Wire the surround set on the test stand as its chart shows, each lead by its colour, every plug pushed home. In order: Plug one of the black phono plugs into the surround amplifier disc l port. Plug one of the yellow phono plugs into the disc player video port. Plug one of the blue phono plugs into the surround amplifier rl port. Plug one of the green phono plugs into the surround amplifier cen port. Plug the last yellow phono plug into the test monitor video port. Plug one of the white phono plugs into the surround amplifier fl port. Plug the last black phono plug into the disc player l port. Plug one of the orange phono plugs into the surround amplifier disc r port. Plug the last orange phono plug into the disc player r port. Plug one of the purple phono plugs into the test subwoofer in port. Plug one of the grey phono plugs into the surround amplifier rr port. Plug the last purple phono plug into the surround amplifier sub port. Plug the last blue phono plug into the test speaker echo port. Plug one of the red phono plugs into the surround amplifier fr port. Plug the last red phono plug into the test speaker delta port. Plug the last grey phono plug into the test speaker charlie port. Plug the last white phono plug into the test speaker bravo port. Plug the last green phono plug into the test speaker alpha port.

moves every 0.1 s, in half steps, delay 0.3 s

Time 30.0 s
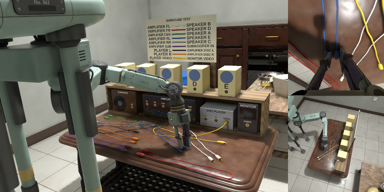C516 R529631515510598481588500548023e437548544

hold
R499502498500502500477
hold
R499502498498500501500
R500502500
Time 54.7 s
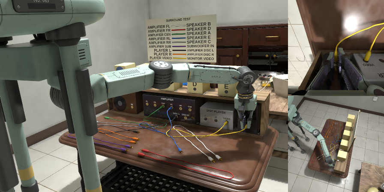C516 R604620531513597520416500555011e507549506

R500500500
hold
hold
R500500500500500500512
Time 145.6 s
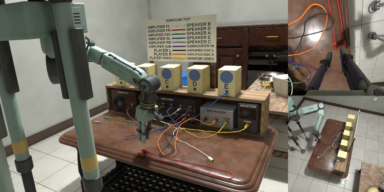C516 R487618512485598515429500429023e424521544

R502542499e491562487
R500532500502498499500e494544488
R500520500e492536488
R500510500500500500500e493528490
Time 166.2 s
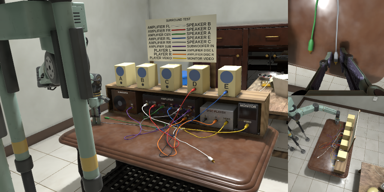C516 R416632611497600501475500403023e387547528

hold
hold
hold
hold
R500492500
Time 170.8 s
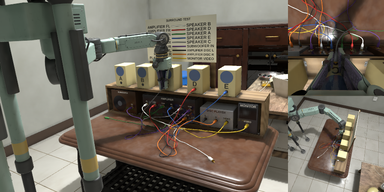C516 R515581588502600503417500555010e434523544

R506500512
R508500516
R500500500504500498500
hold
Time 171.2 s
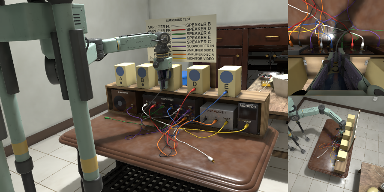C516 R516581589502600503417500555010e436523544

R498500501
hold
hold
hold
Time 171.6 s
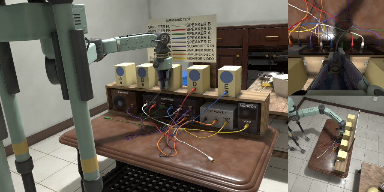C516 R516582589502600504417500555010e435523544

R498498501502500499512
hold
hold
hold
R502502499
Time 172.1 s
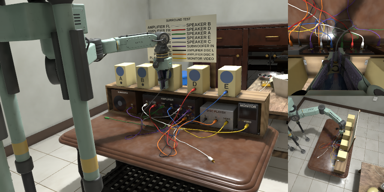C516 R516581589503600504417500555011e435523544

hold
R500494496
R495482487
R495478464498502501500
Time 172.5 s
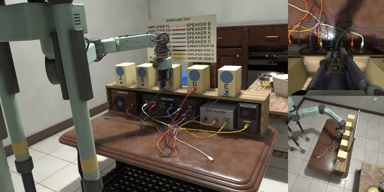C516 R516581590503600504417500555023e434523544

R501482435498504501500
R512492413500514500500e479490499
R520500402500532500500e484496499
R526506404498548501500e496502500
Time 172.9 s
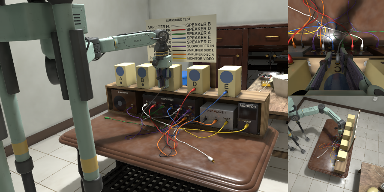C516 R515578584502600504417500556023e432522544

R528508414498556501500e504504500
R530512418498560501500e516506501
R531512419498560501500
R532514421498560501500
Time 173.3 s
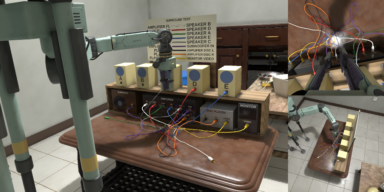C516 R519578566503600504431499573023e429521544

R531516424498560501500
R531516424497560499500e531510500
R533518423497560499500e538510499
R535520424500560500500e539508498
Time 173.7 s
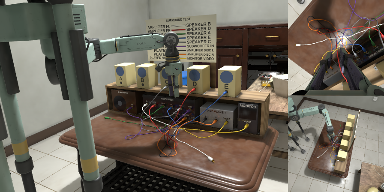C516 R526581546504600502476499597023e433523544

R534522425500558500500
R533524427498558501500
R536526426498558501500
R535528427500558500500e555510490
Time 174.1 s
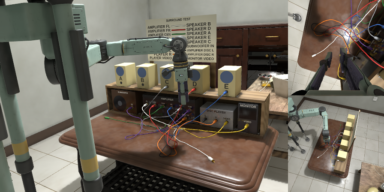C516 R534585529504600500522499598023e441525544

R535528427500558500500e555508488
R536532428499558498500e555514485
R535536431499558498500
R534544429500558500500
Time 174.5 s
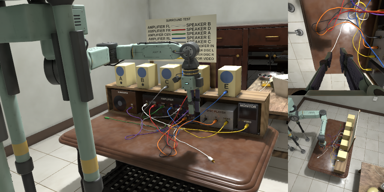C516 R541591512502600498562500578023e452528542

R533548432500554500500
R531558437499548498500
R528574444499536498500e547532474
R520574456500522500500
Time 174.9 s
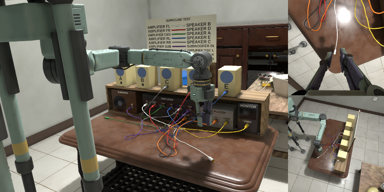C516 R549600497501600497590501543023e465532538

R511558477
R504534494
R500516500
hold
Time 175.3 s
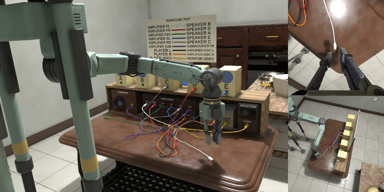C516 R554614486500600496598501522023e476539532

hold
R500498500
hold
hold
hold
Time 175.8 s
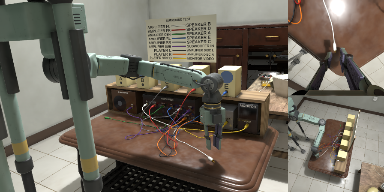C516 R554618485500600496598500521023e476542532

R494516505500492500500
R490534512500486500500
R490546512500486500500
R493548508500490500500e491520500
R495542503499494498500
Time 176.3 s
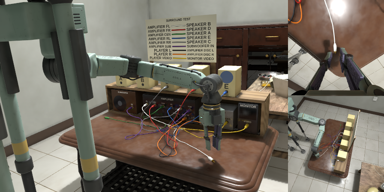C516 R553620486500600496597501525023e476543532

R499530503
R500520500
R500510500
R500504500
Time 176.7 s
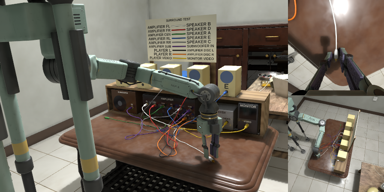C516 R552630488501600496595500531023e474548532

hold
hold
hold
R500500500500500500477
